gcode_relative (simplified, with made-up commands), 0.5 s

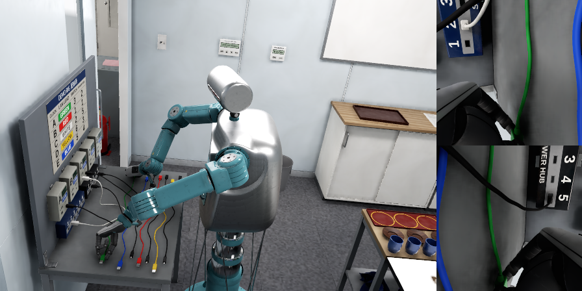R 496 -345 18, 5 -74 -67, 100 7 0, 2, tips 15 34 124, 16 58 126, 6 44 63. L 498 238 18, 0 74 -67, -100 -1 0, 1, tips 15 -36 124, 16 -60 125, 7 -44 63. Base. Camera 155 1372 1138, -4 -89 -46, -99 -1 10

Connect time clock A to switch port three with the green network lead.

T1 G91 G1 X-0.5 Y0.4 Z16.6 A0.0 B0.0 C0.0 S0.5
T1 M100 (thumb) -0.4 -6.8 2.7
T1 M100 (index) -1.8 8.7 3.9
T2 G91 G1 X0.3 Y-0.5 Z16.4 A0.0 B0.0 C0.0 S0.0
T2 M100 (thumb) -0.9 8.4 2.9
T2 M100 (index) -2.1 -8.0 3.5
T2 M100 (middle) 0.1 -1.0 -0.8
